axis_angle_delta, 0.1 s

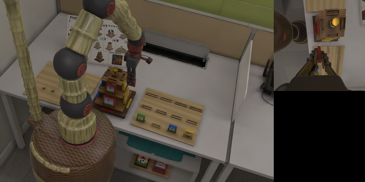R 455 4 290, 0 -1 -100, 96 28 0, 11. Base. Camera -556 -586 1454, 60 33 -73, 56 -82 9

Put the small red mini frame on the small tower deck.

position: -0.6 5.6 2.9; rotation: 0.67 0.70 0.25 1.0; gripper: 0.0
